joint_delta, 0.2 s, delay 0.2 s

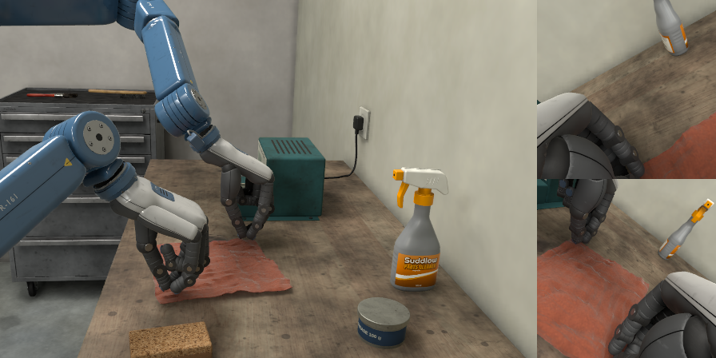R joints 36 35 -53 123 27 -83 49, 632 -64 42, -2 6 -100, 96 27 0, 0, tips 22 57 177, 34 73 178, 9 74 178, -14 57 94, -30 55 85. L joints 96 37 -121 109 43 -64 109, 755 156 42, 2 -7 -100, -96 -27 0, 0, tips 21 -58 176, 33 -72 177, 9 -73 177, -14 -57 92, -30 -56 83. Torso joints 469. Camera 762 -856 469, 3 95 -30, 100 -2 4

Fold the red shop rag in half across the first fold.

R492501496489499514492500t500504499i499497499m500497498r500500494l501501494 L486498500494486503506500t500498500i499502499m500502499r500500494l501499495
